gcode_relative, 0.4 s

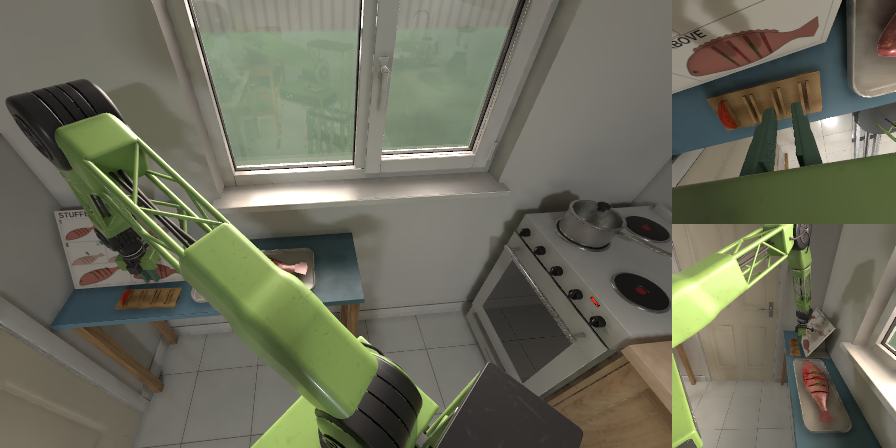R 894 162 87, 0 0 -100, -66 -75 0, 20. Camera -2 136 942, 52 -51 -68, -71 -71 0

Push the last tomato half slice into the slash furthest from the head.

G91 G1 X45.2 Y74.1 Z-12.0 A-0.2 B0.3 C-0.5 S26.0
